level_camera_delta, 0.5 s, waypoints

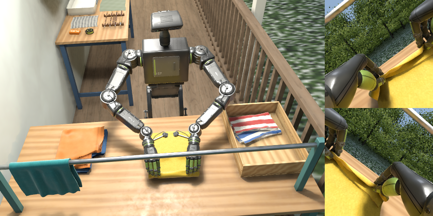R -60 1256 915, 15 82 -55, 18 -58 -80, 2, tips 15 36 126, 20 52 126, 3 54 127, -13 47 121, -27 49 109. L 99 1258 925, -11 82 -56, 9 57 82, 2, tips 18 -36 125, 21 -55 127, 4 -52 126, -13 -47 122, -28 -49 109. Base. Camera 2119, -2 66 75, 100 3 0

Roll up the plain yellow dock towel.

R499495503497500500498t503525491i500486495m501492496r500500500 L502496504497499500498t500481493i499514495m501507497r500500500l500500500 B500500500
